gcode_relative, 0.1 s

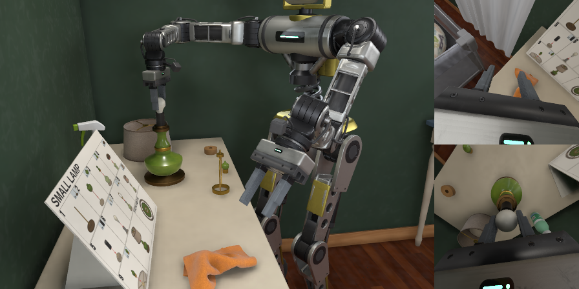R 440 -281 275, 0 0 -100, 83 55 0, 41. L 594 365 225, 68 1 -73, 2 -100 0, 50. Base. Camera 1020 807 570, -57 -75 -34, -79 61 -2

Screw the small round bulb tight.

T1 G91 G1 X-0.1 Y0.0 Z0.0 A-0.1 B-0.4 C-11.9 S32.4
